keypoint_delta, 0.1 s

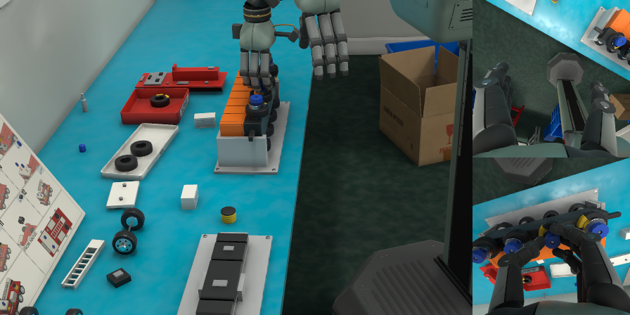R 9 650 1514, -1 100 0, -31 0 -95, 21, tips 0 -18 144, 23 7 143, 0 21 147, -23 8 143. L 112 489 1248, 0 100 0, -24 0 97, 126, tips 0 76 145, 23 -74 147, 0 -74 147, -23 -74 147. Base. Camera 808, -3 49 87, 100 7 0

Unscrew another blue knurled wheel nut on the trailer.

R497499499485500486519500512t500510497i500502501m500488497r500501501 L500500500 B500500500
